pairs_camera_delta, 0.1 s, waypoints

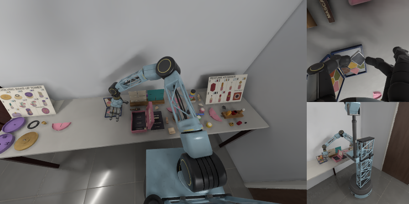R -344 89 1014, -14 71 69, -16 67 -72, 38, tips 0 -32 158, 30 106 171, 0 30 160, -30 106 170. Base. Camera 1705, 0 -63 -78

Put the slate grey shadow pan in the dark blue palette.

position x=-10 y=-9 z=+20 rotation rx=+0.0 ry=+12.0 rz=+14.7 grip=-14 thumb thumb_x=+0 thumb_y=+2 thumb_z=-1 index index_x=+0 index_y=+0 index_z=-1 middle middle_x=+0 middle_y=-5 middle_z=-2 ring ring_x=+0 ring_y=+0 ring_z=+0 | base forward=+0 left=+0 turn_left=+0.0
